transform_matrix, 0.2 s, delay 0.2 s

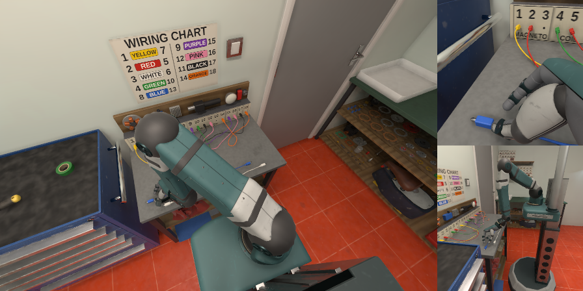R 389 331 35, 0 65 -76, 100 0 0, 8, tips 15 30 125, 15 63 125, 7 43 74. Base. Camera 10 150 828, 57 -19 -80, -32 -95 0
matrix: 0.004 1.000 0.001 0.389 0.758 -0.003 0.652 0.331 0.652 -0.002 -0.758 0.035; gripper: 0.008; thumb: 0.015 0.030 0.125; index: 0.015 0.063 0.125; middle: 0.007 0.043 0.074
base: 0.000 0.000 0.000

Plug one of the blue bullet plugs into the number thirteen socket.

matrix: -0.052 0.998 -0.045 0.385 0.787 0.068 0.614 0.352 0.615 -0.004 -0.788 0.017; middle: 0.006 0.043 0.074
